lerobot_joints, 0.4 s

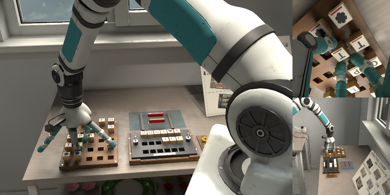R joints 22 53 90 0 37 40, 599 -215 779, 0 0 -100, 48 -88 0, 32, tips 0 -24 147, 112 -36 130, 14 19 147, -14 20 147, -112 -37 129. Torso joints 682. Base. Camera 100 367 1350, 35 -80 -48, -92 -40 -1
{"j1.pos": 21.7, "j2.pos": 52.9, "j3.pos": 90.2, "j4.pos": -0.2, "j5.pos": 37.0, "j6.pos": 39.5, "grip.pos": 20, "thumb_x.pos": 0.0, "thumb_y.pos": -24.0, "thumb_z.pos": 146.7, "index_x.pos": 111.9, "index_y.pos": -36.3, "index_z.pos": 130.1, "middle_x.pos": 13.7, "middle_y.pos": 19.2, "middle_z.pos": 146.7, "ring_x.pos": -14.1, "ring_y.pos": 19.5, "ring_z.pos": 147.0, "little_x.pos": -112.5, "little_y.pos": -36.7, "little_z.pos": 129.4, "t1.pos": 682.2, "forward.pos": 0.0, "left.pos": 0.0, "turn_left.pos": 0.0}

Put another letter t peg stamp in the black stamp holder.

{"j1.pos": 21.8, "j2.pos": 52.9, "j3.pos": 90.4, "j4.pos": -0.1, "j5.pos": 36.8, "j6.pos": 39.4, "grip.pos": 12, "thumb_x.pos": 0.0, "thumb_y.pos": -17.7, "thumb_z.pos": 146.7, "index_x.pos": 112.9, "index_y.pos": -36.3, "index_z.pos": 129.1, "middle_x.pos": 10.1, "middle_y.pos": 13.8, "middle_z.pos": 146.8, "ring_x.pos": -10.0, "ring_y.pos": 13.5, "ring_z.pos": 147.1, "little_x.pos": -112.7, "little_y.pos": -36.9, "little_z.pos": 129.1, "t1.pos": 682.2, "forward.pos": 0.1, "left.pos": 0.0, "turn_left.pos": 0.0}
